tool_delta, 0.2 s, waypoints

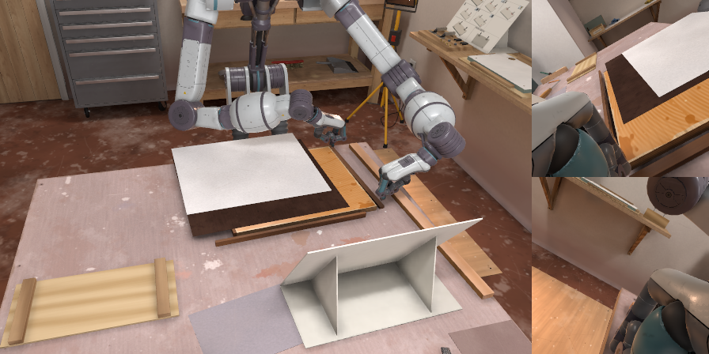R 272 899 1510, 14 98 11, 97 -16 21, 0, tips 29 54 100, 26 59 153, 9 54 93. L 393 869 1141, -15 99 3, 94 13 32, 0, tips 29 -54 100, 26 -59 153, 9 -54 93. Base. Camera 1678, 1 57 82, 100 -2 0

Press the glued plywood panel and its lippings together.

R496500501t501501500i499501500m499500499 L500500500t501499500i500500500m500499501 B500500500
